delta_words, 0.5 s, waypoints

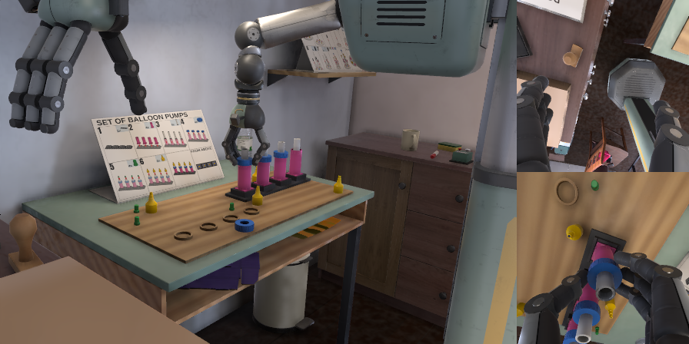R -20 285 1177, 0 100 0, -96 0 27, 37, tips 0 -26 145, 23 22 146, 0 29 147, -23 22 146. L -185 75 518, 0 100 0, 47 0 88, 126, tips 0 76 145, 23 -74 147, 0 -74 147, -23 -74 147. Base. Camera 398, 1 26 96, 100 -5 0

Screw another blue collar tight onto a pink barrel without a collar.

R right 0 cw 37 tipleft 1 open 3t500499500i500500500m500501500r500500500 L near 1 tipaway 0 B500500500
